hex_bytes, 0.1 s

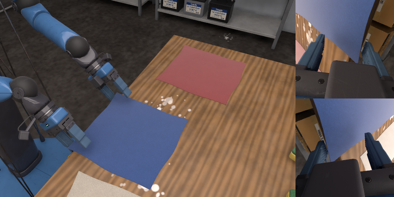R -205 655 480, 63 71 -32, 63 -71 -32, 72. L -96 655 693, 63 71 -32, -63 71 32, 72. Camera 667, 0 69 72, 100 0 0

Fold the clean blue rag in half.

8088387C58008008003BE8047BE7C18008008003BE
